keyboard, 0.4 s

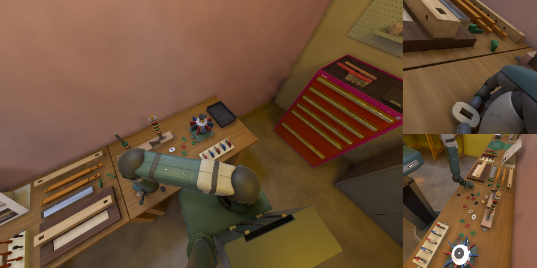R -396 982 167, -12 97 -22, -87 0 48, 13, tips 18 26 106, 18 65 108, 6 44 68. Base. Camera 978, 0 84 54, 100 0 0

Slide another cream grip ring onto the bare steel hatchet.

> a7 r62 w32 e4 x1
